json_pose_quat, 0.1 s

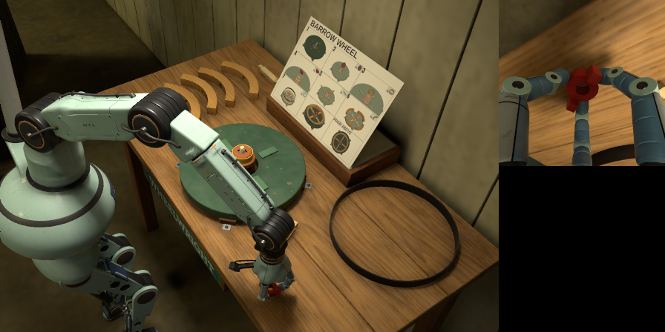R 292 -553 36, 1 0 -100, 84 54 1, 32, tips 0 -25 146, 21 12 146, -20 12 146. Base. Camera -123 -1095 1207, 37 58 -73, 84 -54 0
{"arm": {"position": [0.292, -0.553, 0.036], "rotation": [0.003, 0.477, 0.879, 0.001], "gripper": 0.032, "thumb": [0.000, -0.025, 0.146], "index": [0.021, 0.012, 0.146], "middle": [-0.020, 0.012, 0.146]}, "base": [0.000, 0.000, 0.000]}

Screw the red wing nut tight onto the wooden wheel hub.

{"arm": {"position": [0.299, -0.536, 0.070], "rotation": [0.003, 0.462, 0.887, 0.002], "gripper": 0.017, "thumb": [0.000, 0.000, 0.134], "index": [-0.007, -0.004, 0.128], "middle": [0.009, -0.006, 0.127]}}
